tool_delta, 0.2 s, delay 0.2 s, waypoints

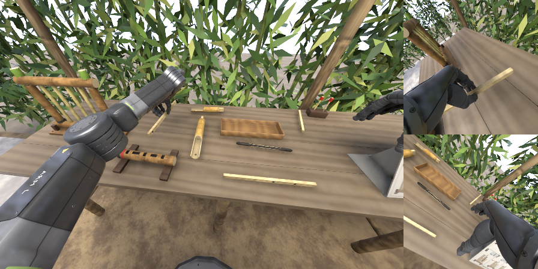R 445 230 257, 0 100 0, 6 0 100, 96, tips 15 -12 123, 21 106 124, 4 106 125, -13 107 122, -28 104 102. L -190 377 576, 5 99 16, 95 0 -32, 8, tips 16 -32 124, 21 -55 126, 4 -55 125, -13 -54 121, -27 -51 109. Base. Camera 485, -1 68 73, 100 1 0

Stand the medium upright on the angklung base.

R498501501500500500500 L501501501499500502492t500489497i499507498m500502500r500500500l499499501 B493511495
